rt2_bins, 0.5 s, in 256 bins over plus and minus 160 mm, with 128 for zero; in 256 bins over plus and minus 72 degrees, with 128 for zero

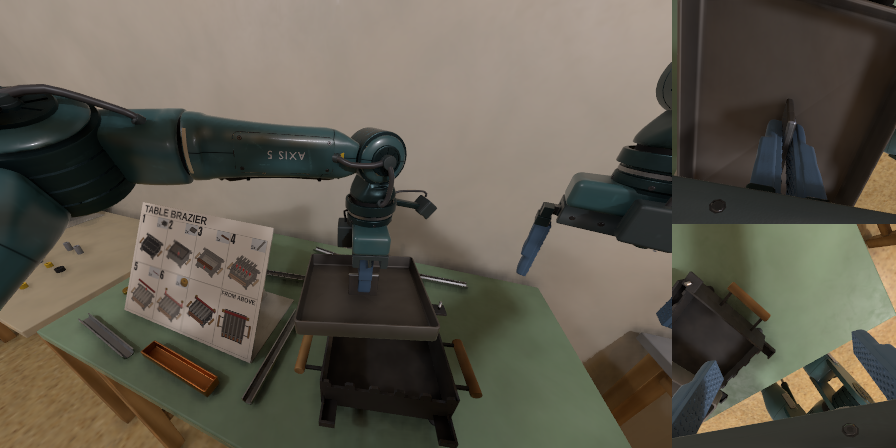R 299 -309 319, 0 -1 -100, -69 -72 0, 110. L 405 -67 239, -1 1 -100, -99 11 1, 6. Base. Camera 121 -5 506, 88 -5 -48, -5 -100 0

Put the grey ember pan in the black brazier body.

0 128 128 128 128 128 128 0 120 94 82 128 128 122 255 128 128 128
